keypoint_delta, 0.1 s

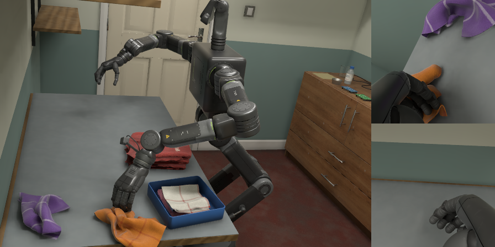R -298 615 1793, 3 82 -57, -100 -1 -6, 60, tips 15 9 125, 21 84 126, 4 85 125, -12 85 122, -28 87 109. L -101 768 1053, -2 100 -3, 52 3 85, 23, tips 15 -29 124, 21 -67 125, 4 -67 125, -13 -65 122, -27 -68 110. Base. Camera 784, 5 40 92, 99 -13 0

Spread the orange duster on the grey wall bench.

R500500500495500499504500500t500500500i500500500m500500501r500500500l501501500 L500504501499499496503500504t500502501i500501500m500500501r500503500l500502500 B500500500
